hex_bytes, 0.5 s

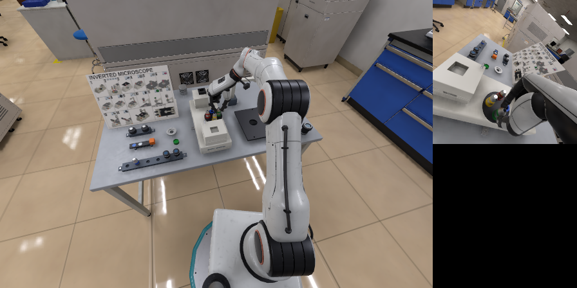R 12 596 688, 0 100 0, -100 0 1, 9, tips 19 44 177, 23 85 178, 10 64 99, -14 59 88, -31 57 79. Base. Camera 1434, 0 80 60, 100 0 0

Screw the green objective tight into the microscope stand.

800800800800800800F2972E81C8028C47F47FE800800800800800800800800800800800800
